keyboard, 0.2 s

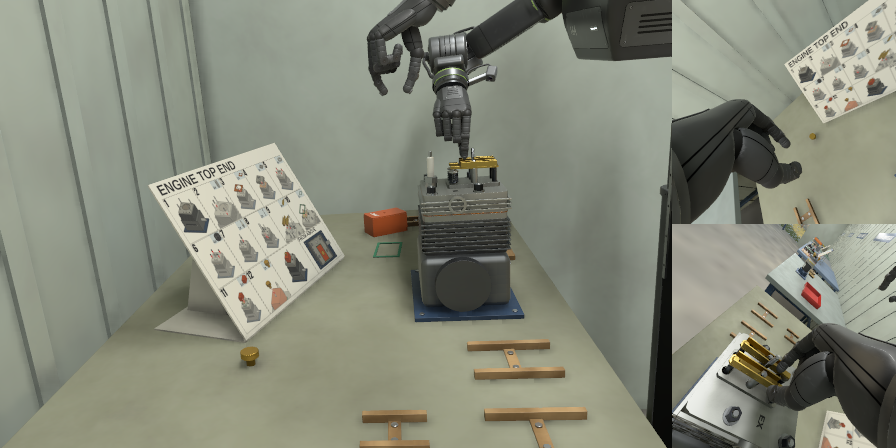R 210 180 1034, 3 100 -10, -16 -9 -98, 10, tips 12 23 104, 14 55 106, 6 37 60, -9 34 53, -18 33 48. L 77 48 830, 0 100 0, 99 0 -11, 11, tips 12 -23 104, 13 -56 105, 5 -37 62, -8 -34 55, -18 -33 50. Base. Camera 1184, -2 27 96, 100 8 0

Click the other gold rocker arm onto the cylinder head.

R> a2 r24 w10 e3 x1 index -1 0 0 middle 0 0 3 little -1 0 1 L> d7 w10 e9 x8 thumb 0 1 0 ring 0 0 1
